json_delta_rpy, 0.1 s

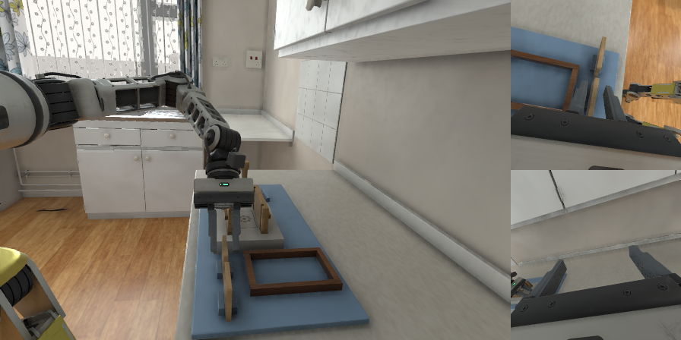R 364 -437 376, 94 33 -7, 33 -94 -3, 110. L 431 107 78, 14 -62 -77, -97 -22 0, 28. Base. Camera 505 -344 370, -5 95 -31, 100 7 5

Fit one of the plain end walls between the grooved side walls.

{"left": {"position": {"x": 0.0, "y": -0.2, "z": -3.6}}}
